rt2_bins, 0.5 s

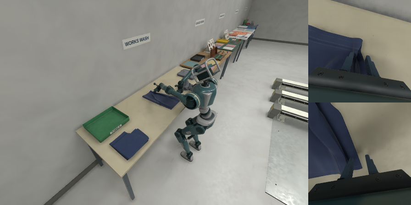R 382 -114 32, -1 0 -100, 8 -100 0, 35. L 731 36 29, 65 6 -76, 9 -100 -1, 35. Base. Camera -383 1203 1110, 54 -56 -62, -73 -68 -2

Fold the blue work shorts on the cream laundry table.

0 127 147 155 128 128 128 203 113 119 156 123 155 127 202 128 128 128
